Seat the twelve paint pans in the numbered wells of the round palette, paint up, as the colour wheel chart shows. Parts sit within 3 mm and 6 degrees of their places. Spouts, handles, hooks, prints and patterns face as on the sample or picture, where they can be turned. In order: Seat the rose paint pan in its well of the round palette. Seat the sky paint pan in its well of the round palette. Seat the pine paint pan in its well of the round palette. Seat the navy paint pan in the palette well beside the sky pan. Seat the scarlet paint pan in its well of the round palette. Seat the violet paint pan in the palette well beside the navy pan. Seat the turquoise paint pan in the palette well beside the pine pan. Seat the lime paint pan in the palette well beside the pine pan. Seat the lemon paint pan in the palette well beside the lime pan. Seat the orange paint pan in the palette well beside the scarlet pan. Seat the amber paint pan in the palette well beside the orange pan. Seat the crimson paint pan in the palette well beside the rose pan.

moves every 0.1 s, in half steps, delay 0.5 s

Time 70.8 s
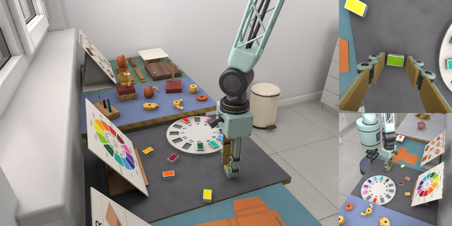C531 R544659421500600500486500599055e580464400

hold
hold
hold
R498488501500502500500
R495464504500506500500
R484448517500514500500
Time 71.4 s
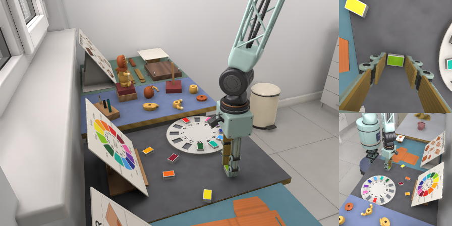C531 R544659421500600500486500599040e581464400

R466450535500524500500
R449466553499530498500
R436482565499532498500
R430494573500532500500
R428498573501532504500
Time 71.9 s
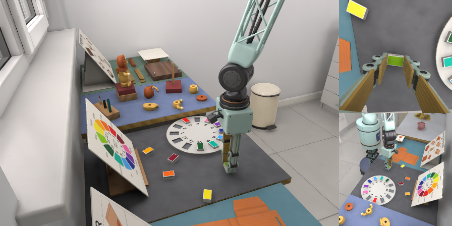C531 R543652423499600501491499600040e584460399

R430500573503532503500
R430502573505532503500
R432506568503532503500
R440510559503530503500
R455516547503528503500
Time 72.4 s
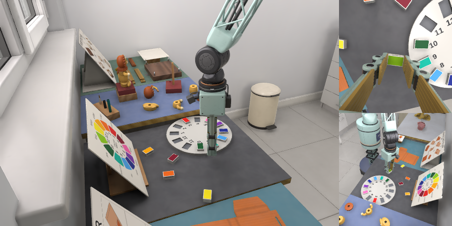C531 R528647438502600499518501598040e583463403

R472520531503522503500
R484520517503514503500
R493516506503506503500
R498512501
R500504500
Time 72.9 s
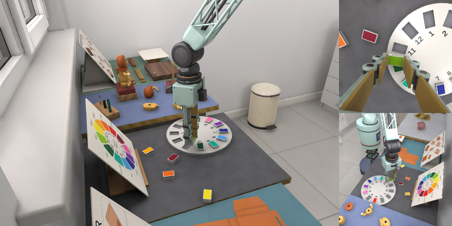C531 R511648455502600498545501589040e577476412

hold
hold
R500510500
R500518500
R500520500
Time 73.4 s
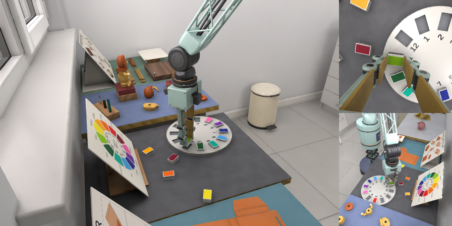C531 R508652458500600500553500585040e574481414

R500516500
R500516500
R500514500
R500508500
hold
hold
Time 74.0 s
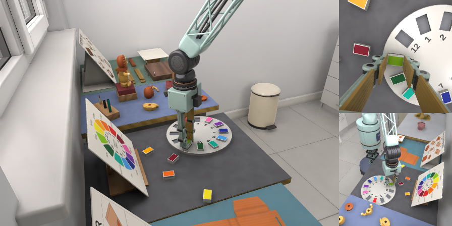C531 R508655458500600500553500585040e573483415

R500502500500502500515
hold
R500500500500500500500
R500496500
R501480496500498500500
R502466487500496500500
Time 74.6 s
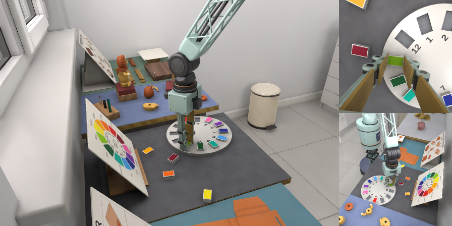C531 R508657458500600500553500585040e572484415

R508464462500492500500
R512470436500488500500
R516482412500484500500
R518490399499484498500
R521496394499486498500
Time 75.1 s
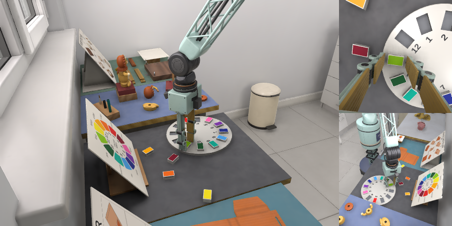C531 R508656458500600500553500585055e573483415

R519498394499486498500
R521500394498484499500
R519500394497484497500
R521500394497486497500
R519500394496486499500
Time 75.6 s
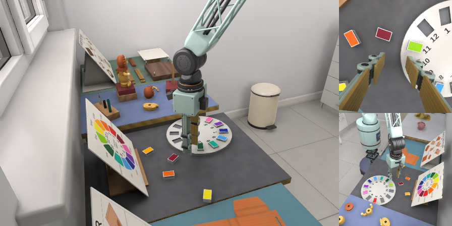C531 R511649440499600501543500590055e575472403

R517506408496486499500
R515512425498486499500
R509520445497488497500
R507520467495492497500
R502520485496496499500
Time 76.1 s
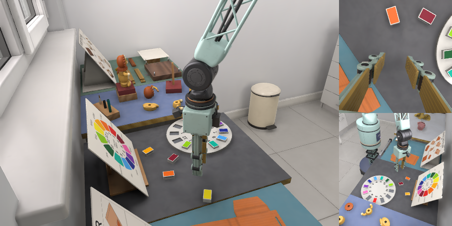C531 R517649409499600502529498596055e574462383

R501516496
hold
R500504500
hold
hold
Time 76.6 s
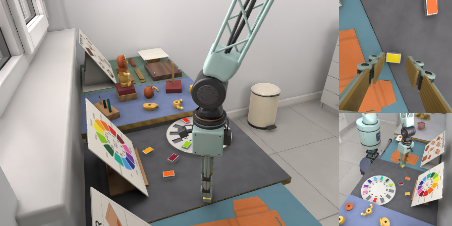C531 R520653393500600501519499598055e571463376

R500510500500498500500
R500520500
R498524501
R500516500
R500508500
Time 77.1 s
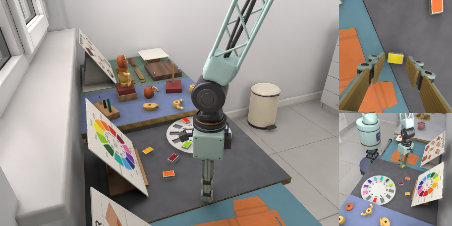C531 R521655392500600500519500598055e570464377

hold
hold
R500500500500500500477
hold
hold
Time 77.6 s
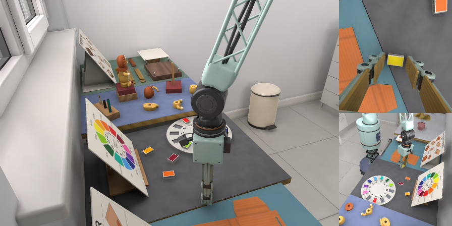C531 R520659392500600500518500598055e568467377

hold
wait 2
R500496500
R499476504500504500500
R498452513500508500500
R490446536500518500500
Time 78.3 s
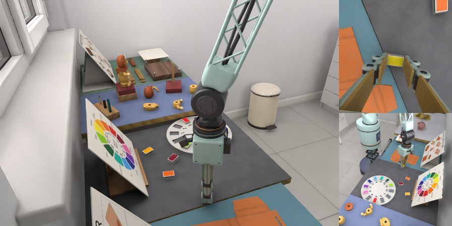C531 R520659392500600500518500598040e567467377

R481456562500526500500
R475476586499530498500
R472486602499532498500
R469496607500532500500
R468502605502530501500
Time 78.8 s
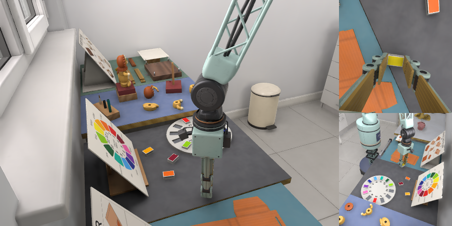C531 R520651396499600500525500597040e572462378

R468502605505530503500
R468502605505530503500
R471500607505530503500
R471502607504530501500
R468502605504532501500
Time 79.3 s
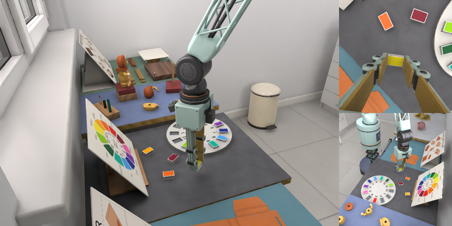C531 R512647422501600498551501586040e574467393

R470504603504532501500
R473506591505530503500
R477512578505528503500
R485518555505524503500
R489520534503518503500
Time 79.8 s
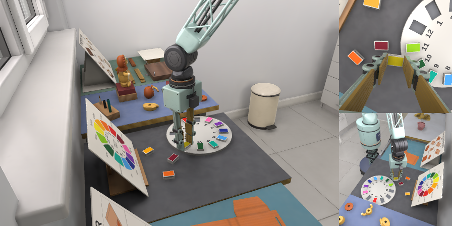C531 R504647447501600498572500570040e573475406

R494518516503510503500
R497514505
R500508500
hold
R499500498
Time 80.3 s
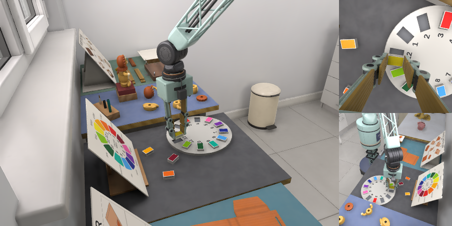C531 R498650468501600499587500549040e571487418

hold
hold
hold
R500510500
R500518500
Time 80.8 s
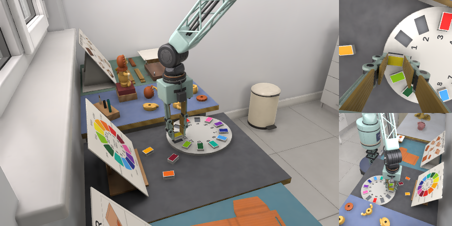C531 R498652469500600500588500547040e571489419

R500520500
R500516500
R500514500
R500514500
R500508500
hold
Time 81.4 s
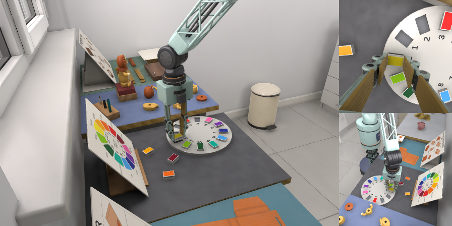C531 R498654469500600500588500547040e570491419

hold
R500502500500500500515
hold
R500500500
R500496500
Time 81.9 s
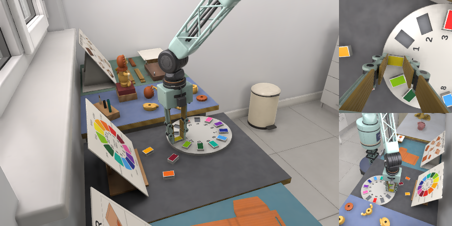C531 R498657469500600500588500547040e569492420

R499480496500502500500
R497466488500506500500
R492462465500512500500
R489470441500516500500
R484482419499516498500
R481490408499516498500
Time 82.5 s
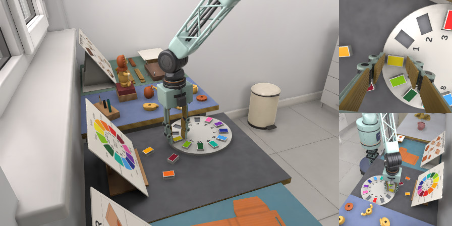C531 R498657469500600500588500547055e569492420

R481496401499516498500
R481498401500516500500
R481500401498518501500
R482500403498518499500
R483506415498516499500
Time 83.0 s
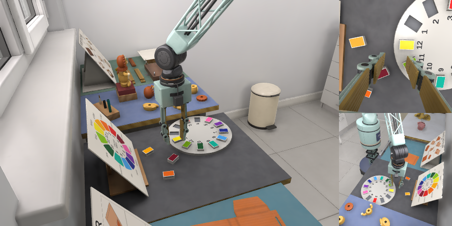C531 R494649452500600500594500534055e568483408

R487514429498516499500
R491518448496514501500
R493520469496510501500
R498520486
R498516494
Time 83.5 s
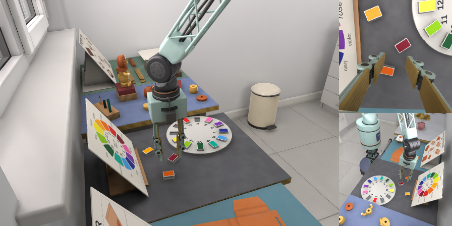C531 R490649426500600501598500518055e564479393

R499508498
R500502500500500500500
hold
hold
R500510500
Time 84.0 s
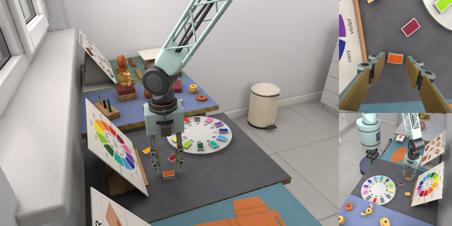C531 R488654418500600500599500511055e561480389

R500522500500502500500
R500524500
R500516500
R500508500
hold
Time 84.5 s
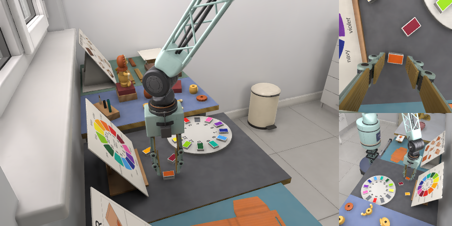C531 R488655418500600500599500511055e561481389

hold
hold
R500500500500500500477
hold
hold
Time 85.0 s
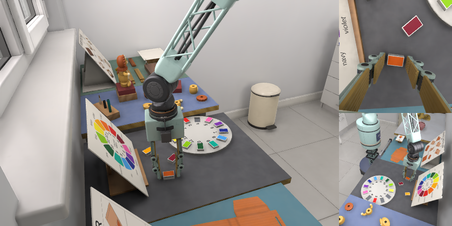C531 R488659418500600500600500510055e559484390

hold
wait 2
R501486502
R500462506500504500500
R504448526500510500500
R509450552500516500500
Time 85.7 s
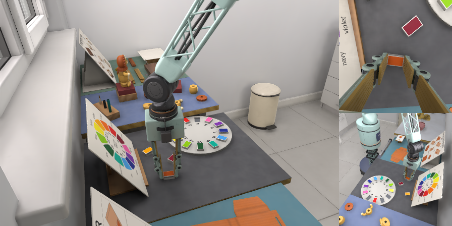C531 R488659418500600500600500510040e559484390

R512466578498520499500
R514480596498522499500
R513494607500524500500
R513498609502524501500
R515500608502522501500
R515500608504522499500
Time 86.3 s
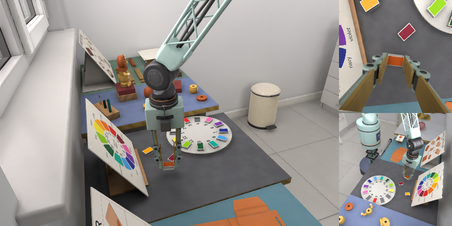C531 R490649426500600500600500501040e565479395

R515502608504522499500
R515500608504522501500
R515500608502522501500
R517502606502522501500
R515504600504522501500
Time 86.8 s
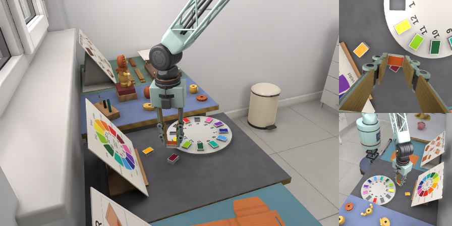C531 R493647454500600498598499480040e569485412

R513508588504522501500
R508514569504520501500
R505520544502516501500
R503518524502510501500
R500514508
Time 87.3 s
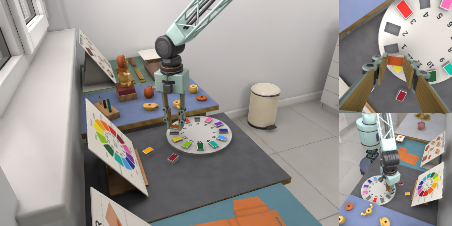C531 R497647480501600498592499462040e572493425

R500512500
R500506500502500499500
R500500500
hold
hold
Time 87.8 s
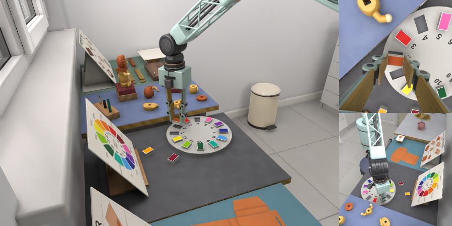C531 R499651496500600499585499447040e574501434

R500510500500502500500
R500518500
R500522500
R499516498
R500514500
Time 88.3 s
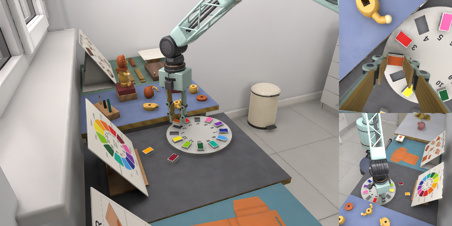C531 R499652497500600500585500447040e574501434

R500512500
R500508500
hold
hold
R500502500500500500510
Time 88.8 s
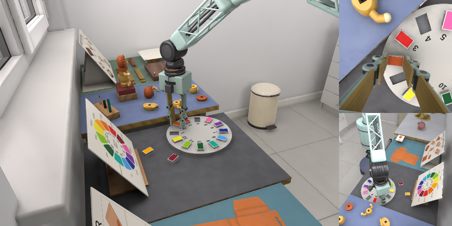C531 R499656496500600500584500446040e573504435

R498502501500500500508
R498500501
R500496500
R502480499
R499466496
R484462480500506500500
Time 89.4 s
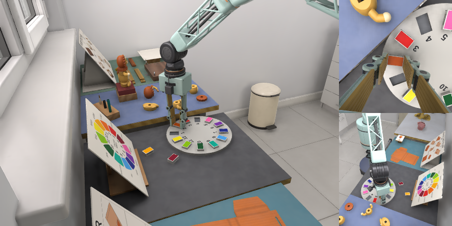C531 R499657497500600500584500446044e572505435

R467468458500510500500
R449482434500512500500
R441490419500514500500
R432496412499514498500
R432498412499514498500
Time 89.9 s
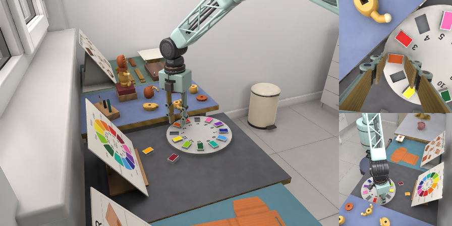C531 R499653496500600500584500446048e573502434

R433500413500514500500
R437502414499514502500
R444506423499514502500
R452514435498514501500
R466520456498512501500
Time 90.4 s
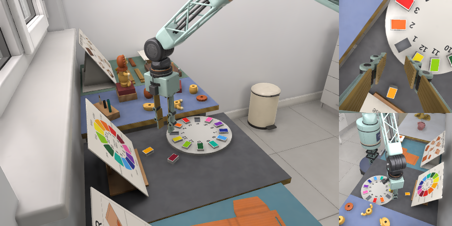C531 R482649474501600500576500435048e564500419

R478522473499508502500
R490518488499504502500
R496514495
R499510498
hold
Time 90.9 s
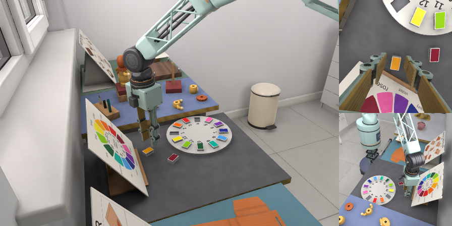C531 R468651455501600501567500425048e555503408

hold
hold
R500510500500502500500
R500520500
R500524500
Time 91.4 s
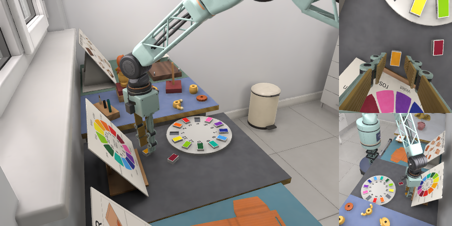C531 R467654453500600500565500424048e554505408

R500518500
hold
R500502500
hold
hold
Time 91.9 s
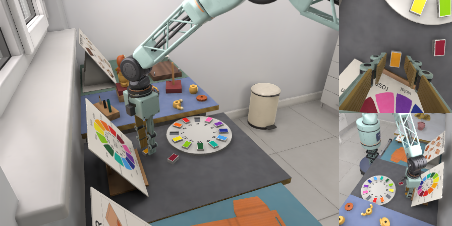C531 R467658453500600500565500424048e553507408

R500500500500500500469
hold
hold
hold
hold
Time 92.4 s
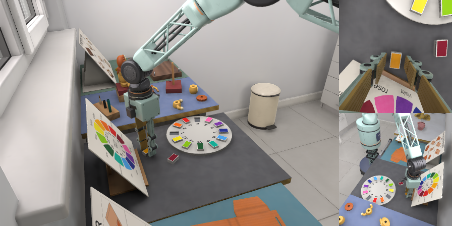C531 R467659453500600500565500424048e553508408

hold
R501496502
R503474503500504500500
R506452507500510500500
R520446519500520500500
R533458534500528500500
R545474547498532499500
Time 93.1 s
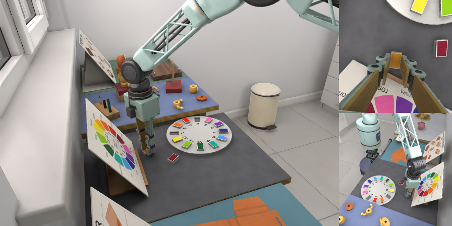C531 R467659453500600500565500424025e553508408

R552486556498534499500
R552496558499534498500
R554496557499534498500
R554500557502534499500
R554502557502534499500
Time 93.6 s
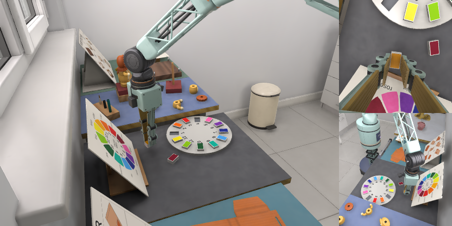C531 R472648458499600501551501414025e560499411

R548504550501532498500
R539510541499532498500
R527516529501526498500
R518518520502518499500
R507518508502510499500
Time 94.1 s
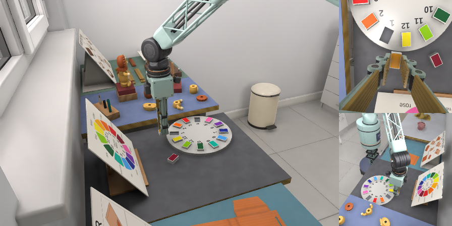C531 R485647472499600499524500403025e566496419

R502514501
R500508500
hold
hold
hold
